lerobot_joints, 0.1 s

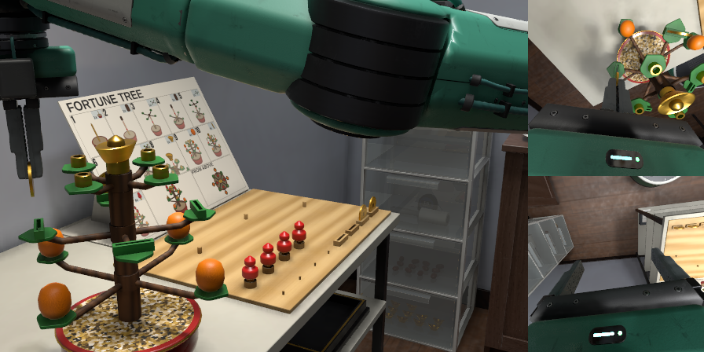R joints 155 75 -127 119 -64 106 -138, 410 -406 343, 0 0 -100, 0 100 0, 110. L joints 104 57 -91 62 -88 103 -40, 662 562 270, -1 0 -100, -71 -71 0, 2. Torso joints 577. Base. Camera 184 998 431, 41 -87 -28, -91 -42 -1
{"right_j1.pos": 155.0, "right_j2.pos": 74.6, "right_j3.pos": -127.1, "right_j4.pos": 118.5, "right_j5.pos": -63.9, "right_j6.pos": 105.8, "right_j7.pos": -137.8, "right_grip.pos": 100, "left_j1.pos": 104.1, "left_j2.pos": 56.9, "left_j3.pos": -90.8, "left_j4.pos": 62.0, "left_j5.pos": -88.4, "left_j6.pos": 103.5, "left_j7.pos": -39.8, "left_grip.pos": 2, "t1.pos": 577.3, "forward.pos": 0.0, "left.pos": 0.0, "turn_left.pos": 0.0}

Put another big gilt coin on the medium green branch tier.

{"right_j1.pos": 155.0, "right_j2.pos": 74.6, "right_j3.pos": -127.2, "right_j4.pos": 118.5, "right_j5.pos": -64.0, "right_j6.pos": 105.8, "right_j7.pos": -137.9, "right_grip.pos": 100, "left_j1.pos": 102.6, "left_j2.pos": 58.5, "left_j3.pos": -90.9, "left_j4.pos": 64.3, "left_j5.pos": -88.7, "left_j6.pos": 101.6, "left_j7.pos": -38.1, "left_grip.pos": 0, "t1.pos": 577.4, "forward.pos": 0.0, "left.pos": 0.0, "turn_left.pos": 0.0}
